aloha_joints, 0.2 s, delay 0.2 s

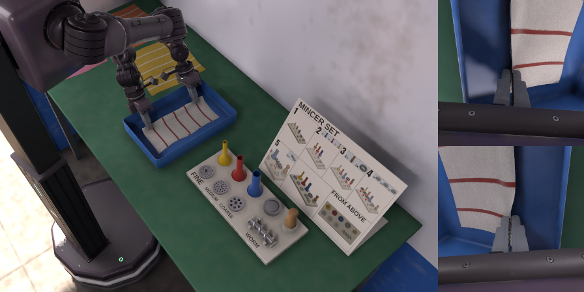R joints 68 2 -127 48 -71 -4 -23, 470 -184 23, -10 -41 -91, 20 88 -42, 2. L joints 46 9 -103 83 -39 -24 133, 260 -137 24, -9 -42 -91, -19 -88 43, 2. Torso joints 914. Base. Camera -347 -1009 1267, 45 39 -80, 64 -77 -1
[0.795, 0.160, -1.802, 1.442, -0.681, -0.423, 2.328, 0.02, 1.186, 0.038, -2.208, 0.832, -1.236, -0.067, -0.393, 0.02, 0.914, 0.000, 0.000, 0.000]

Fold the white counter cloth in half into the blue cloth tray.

[0.795, 0.160, -1.801, 1.441, -0.681, -0.422, 2.327, 0.17, 1.187, 0.039, -2.208, 0.833, -1.236, -0.066, -0.394, 0.17, 0.914, 0.000, 0.000, 0.000]
